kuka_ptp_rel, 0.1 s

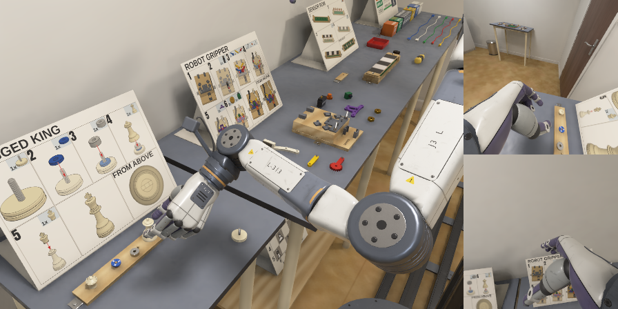R joints 86 44 -78 124 -145 69 -57, 576 -46 492, 39 65 -66, 91 -39 15, 96, tips 15 -12 123, 21 106 124, 4 106 125, -13 107 122, -28 104 102. L joints 4 48 -18 100 -8 -89 152, 502 540 169, 64 29 -71, 43 -90 1, 20, tips 15 -22 125, 15 -71 125, 7 -44 74, -10 -40 66, -21 -39 60. Torso joints 904. Camera 81 928 719, 44 -69 -57, -83 -56 3

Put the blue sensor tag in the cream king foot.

R: PTP_REL {A1 -0.07, A2 0.04, A3 -0.03, A4 0.00, A5 -0.08, A6 -0.06, A7 0.02}
L: PTP_REL {A1 3.12, A2 -3.21, A3 -1.75, A4 -6.30, A5 -2.02, A6 1.29, A7 1.07}
L: GRIP(20.8)
